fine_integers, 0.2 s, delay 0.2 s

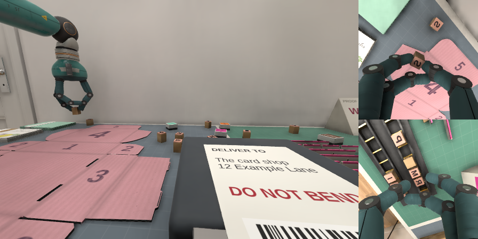R 317 -381 69, 3 -1 -100, 94 -34 4, 7, tips 0 -21 145, 12 20 147, -12 -13 126. L 599 403 82, 1 -1 -100, 65 -76 1, 0, tips 0 13 145, 12 -15 146, -12 11 127. Base. Camera 183 8 124, 98 9 -19, 9 -100 0
31710,-38110,6942,25486,17876,355,736,0,-2092,14548,1151,1989,14689,-1152,-1281,12602,59937,40276,8233,29403,10761,83,0,0,1313,14520,1152,-1515,14642,-1151,1131,12728,0,0,0

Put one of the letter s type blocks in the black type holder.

32728,-39147,7557,23093,20998,313,733,0,-2104,14518,1152,1976,14694,-1151,-1320,12666,54590,29696,10424,30642,6586,35,0,0,311,14108,1152,-509,14246,-1151,1307,12590,-15,-12,-1
